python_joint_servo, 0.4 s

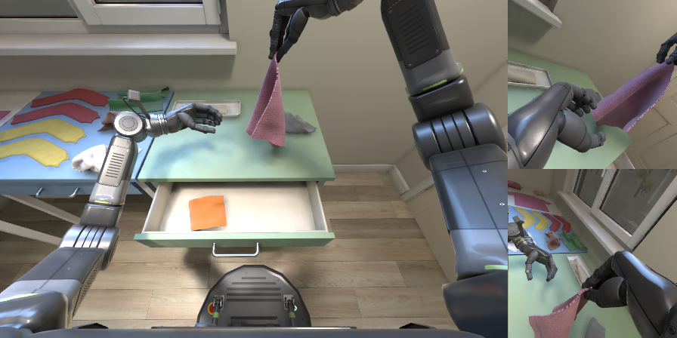R joints 90 24 -44 75 86 -78 2, 599 -51 1101, -2 36 -93, 67 70 25, 0, tips 13 38 126, 24 48 125, 3 50 127, -12 47 122, -28 49 109. L joints 39 28 -13 87 97 -63 23, 559 120 925, -22 -94 -25, -97 23 -2, 43, tips 15 -18 125, 21 -76 126, 4 -76 125, -13 -76 122, -28 -78 110. Torso joints 215. Base. Head 0 48. Camera 130 0 1290, 58 0 -82, 0 -100 0
right.servo_j([1.572, 0.423, -0.765, 1.311, 1.497, -1.359, 0.036])
right.gripper.move(0.000)
right.move_thumb(0.013, 0.038, 0.126)
right.move_index(0.024, 0.048, 0.125)
right.move_middle(0.003, 0.050, 0.127)
right.move_ring(-0.012, 0.047, 0.122)
right.move_little(-0.028, 0.049, 0.109)
left.servo_j([0.686, 0.489, -0.223, 1.518, 1.691, -1.103, 0.403])
left.gripper.move(0.043)
left.move_thumb(0.015, -0.018, 0.125)
left.move_index(0.021, -0.076, 0.126)
left.move_middle(0.004, -0.076, 0.125)
left.move_ring(-0.013, -0.076, 0.122)
left.move_little(-0.028, -0.078, 0.110)
torso.move(0.215)
base.move(0.000, 0.000, 0.000)
head.move(0.000, 0.837)

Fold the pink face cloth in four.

right.servo_j([1.594, 0.372, -0.738, 1.168, 1.591, -1.421, -0.158])
right.move_thumb(0.017, 0.064, 0.116)
right.move_index(0.020, 0.038, 0.121)
right.move_middle(0.004, 0.042, 0.122)
right.move_ring(-0.012, 0.048, 0.122)
left.servo_j([0.694, 0.459, -0.226, 1.502, 1.712, -1.098, 0.442])
left.move_index(0.021, -0.075, 0.126)
head.move(-0.002, 0.837)
